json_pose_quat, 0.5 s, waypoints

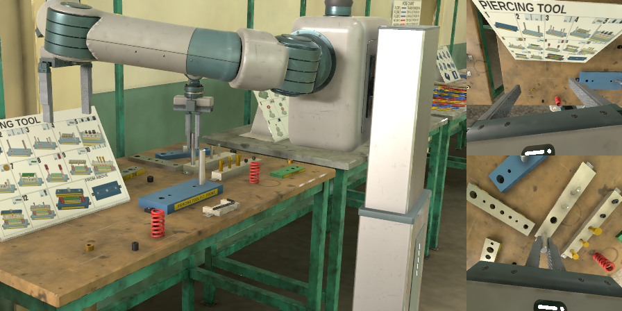R 649 -364 97, 0 0 -100, -96 -27 0, 15. L 648 257 299, 0 0 -100, 0 -100 0, 128. Base. Camera -373 1412 579, 43 -87 -24, -90 -44 3
{"right": {"position": [0.649, -0.364, 0.097], "rotation": [0.000, -0.798, 0.603, 0.001], "gripper": 0.015}, "left": {"position": [0.648, 0.257, 0.299], "rotation": [0.000, -1.000, -0.001, 0.001], "gripper": 0.128}, "base": [0.000, 0.000, 0.000]}

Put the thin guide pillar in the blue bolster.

{"right": {"position": [0.635, -0.319, 0.169], "rotation": [0.001, -0.798, 0.603, 0.000], "gripper": 0.000}, "left": {"position": [0.648, 0.257, 0.300]}}
